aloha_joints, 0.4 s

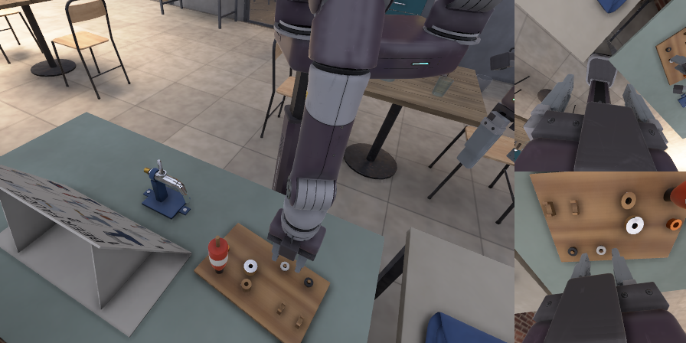R joints 9 60 33 76 0 10 26, 433 -252 60, 0 0 -100, -57 -82 0, 42. L joints -17 26 14 111 0 29 17, 406 84 309, 0 0 -100, 0 -100 0, 94. Torso joints 938. Base. Camera 689 -393 583, -70 15 -70, 14 99 7
[-0.295, 0.449, 0.250, 1.936, 0.000, 0.507, 0.295, 1.00, 0.166, 1.052, 0.584, 1.331, -0.007, 0.171, 0.453, 0.45, 0.938, 0.000, 0.000, 0.000]

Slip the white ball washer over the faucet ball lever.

[-0.295, 0.449, 0.250, 1.936, 0.000, 0.507, 0.295, 1.00, 0.169, 1.120, 0.578, 1.278, -0.005, 0.162, 0.439, 0.31, 0.938, 0.000, 0.000, 0.000]
